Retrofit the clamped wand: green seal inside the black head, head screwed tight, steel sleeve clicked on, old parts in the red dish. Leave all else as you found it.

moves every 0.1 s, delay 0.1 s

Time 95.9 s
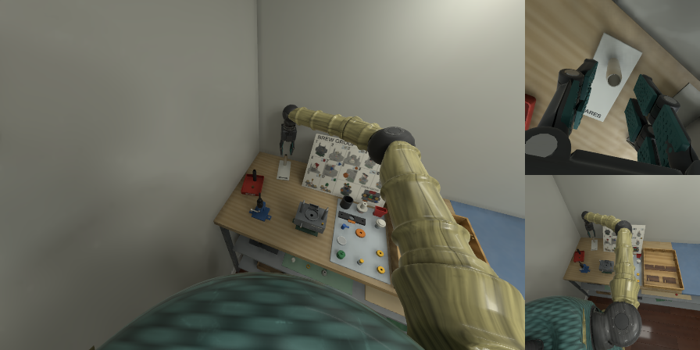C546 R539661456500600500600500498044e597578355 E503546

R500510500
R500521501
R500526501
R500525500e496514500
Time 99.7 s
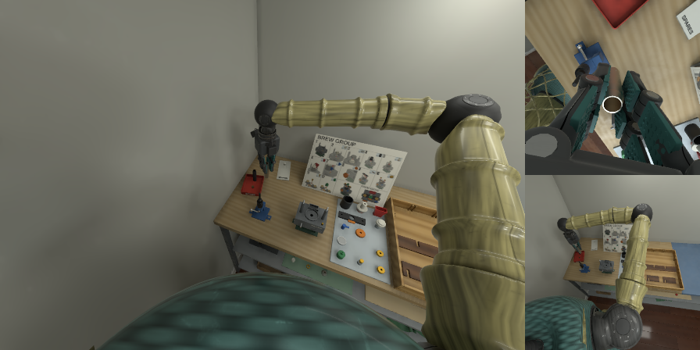C546 R505624378500600501590499543017e618550344 E503546

R484508464499496500500e494502504
R488515475499497500500e493506505
R493515487
R497511495500499501500
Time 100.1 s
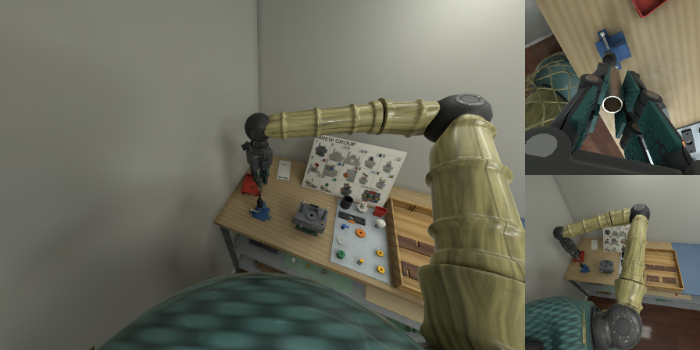C546 R500629366501600500588500547017e616552346 E503546

R499506498
hold
hold
hold
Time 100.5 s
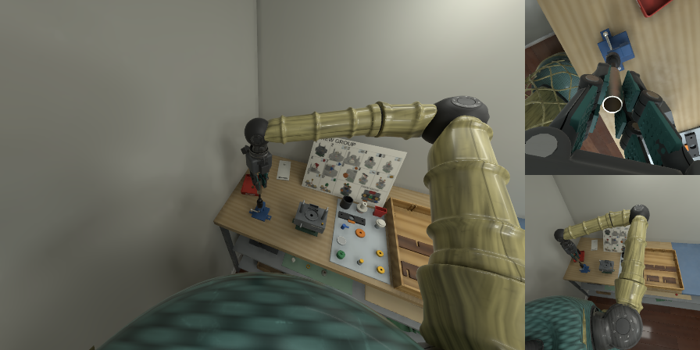C546 R500630366500600500588500548017e616553346 E503546

R500509501
R500520500e497513503
R500525500e499516503
R500525500e497514503
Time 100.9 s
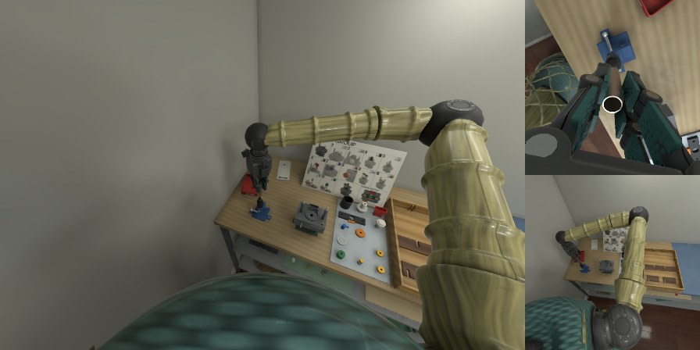C546 R500637366500600500588500548017e615557347 E503546

R500520500e499510502
R500515499e497509502
R500511500
R500511500
